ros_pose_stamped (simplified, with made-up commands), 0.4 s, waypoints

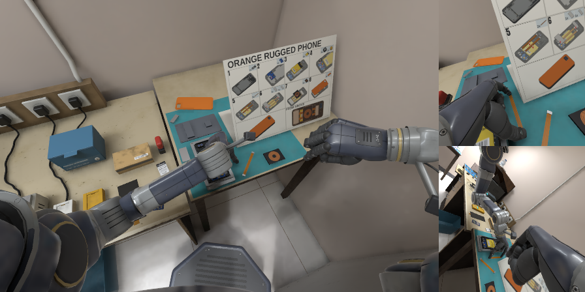R 349 -173 222, 23 40 -89, 11 90 43, 0, tips 21 44 80, 17 48 124, 6 43 74, -10 40 66, -22 39 60. L 481 7 16, 20 -37 -91, -88 -47 -1, 55, tips 16 1 124, 15 -95 125, 7 -44 68, -10 -40 60, -21 -41 54. Base. Head 6 56. Camera 103 6 603, 55 6 -83, 11 -99 0
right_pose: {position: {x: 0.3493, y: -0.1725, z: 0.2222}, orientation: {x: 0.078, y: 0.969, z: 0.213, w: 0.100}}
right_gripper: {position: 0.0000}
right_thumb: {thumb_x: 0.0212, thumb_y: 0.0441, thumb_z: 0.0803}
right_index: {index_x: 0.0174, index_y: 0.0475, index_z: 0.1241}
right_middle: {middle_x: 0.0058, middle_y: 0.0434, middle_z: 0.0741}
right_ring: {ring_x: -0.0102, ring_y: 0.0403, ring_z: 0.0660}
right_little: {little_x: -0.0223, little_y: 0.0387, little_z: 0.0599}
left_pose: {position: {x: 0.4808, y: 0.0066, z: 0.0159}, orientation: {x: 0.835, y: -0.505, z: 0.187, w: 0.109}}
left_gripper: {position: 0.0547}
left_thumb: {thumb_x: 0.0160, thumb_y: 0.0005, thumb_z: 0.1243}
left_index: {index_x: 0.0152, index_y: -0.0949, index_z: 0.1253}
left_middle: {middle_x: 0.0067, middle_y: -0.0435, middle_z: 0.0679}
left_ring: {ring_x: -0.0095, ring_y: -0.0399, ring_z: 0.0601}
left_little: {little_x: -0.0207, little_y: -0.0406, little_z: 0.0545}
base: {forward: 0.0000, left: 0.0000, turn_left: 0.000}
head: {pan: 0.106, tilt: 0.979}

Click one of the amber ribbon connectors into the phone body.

right_pose: {position: {x: 0.3496, y: -0.1726, z: 0.2221}, orientation: {x: 0.079, y: 0.969, z: 0.213, w: 0.100}}
right_thumb: {thumb_x: 0.0212, thumb_y: 0.0439, thumb_z: 0.0807}
right_index: {index_x: 0.0174, index_y: 0.0476, index_z: 0.1241}
right_middle: {middle_x: 0.0058, middle_y: 0.0429, middle_z: 0.0746}
right_little: {little_x: -0.0223, little_y: 0.0387, little_z: 0.0598}
left_pose: {position: {x: 0.4806, y: 0.0061, z: 0.0186}, orientation: {x: 0.836, y: -0.505, z: 0.186, w: 0.109}}
left_gripper: {position: 0.0402}
left_thumb: {thumb_x: 0.0156, thumb_y: -0.0101, thumb_z: 0.1250}
left_index: {index_x: 0.0150, index_y: -0.0839, index_z: 0.1263}
left_middle: {middle_x: 0.0067, middle_y: -0.0435, middle_z: 0.0653}
left_ring: {ring_x: -0.0095, ring_y: -0.0404, ring_z: 0.0574}
left_little: {little_x: -0.0208, little_y: -0.0404, little_z: 0.0527}
base: {forward: 0.0000, left: 0.0000, turn_left: 0.001}
head: {pan: 0.103, tilt: 0.977}
